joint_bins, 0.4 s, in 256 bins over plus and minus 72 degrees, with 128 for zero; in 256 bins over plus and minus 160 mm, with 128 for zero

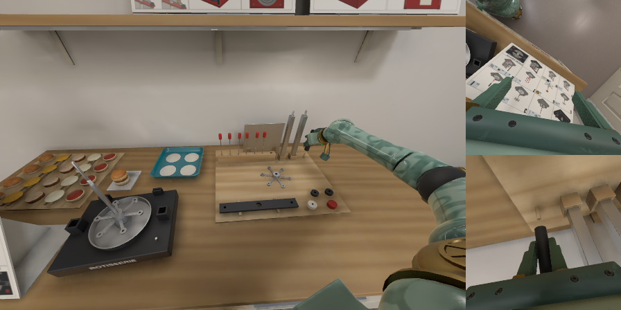R joints 42 69 -38 74 74 -54 35, 565 -615 996, 64 -21 -74, 31 95 0, 21. L joints 124 63 -95 50 148 -150 48, 449 601 1245, 0 0 -100, -1 100 0, 110. Torso joints 382. Base. Head -23 39. Camera 131 -33 1430, 72 -30 -63, -38 -92 0

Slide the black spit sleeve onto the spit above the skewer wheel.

117 150 129 164 128 126 154 0 128 128 128 128 128 128 128 255 128 128 128 128 128 128
